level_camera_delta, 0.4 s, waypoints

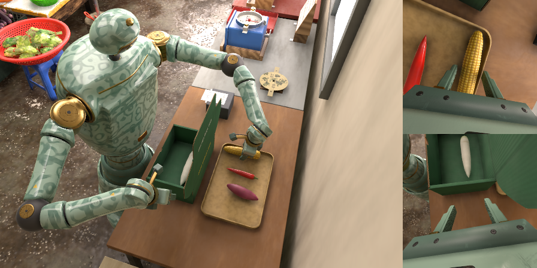R -124 979 550, 25 85 46, 96 -15 -24, 66. L 193 1079 823, -16 95 27, 26 -22 94, 57. Base. Camera 1113, 1 76 65, 100 -1 0

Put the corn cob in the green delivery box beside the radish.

R500500500 L499508502500500500500 B500500500
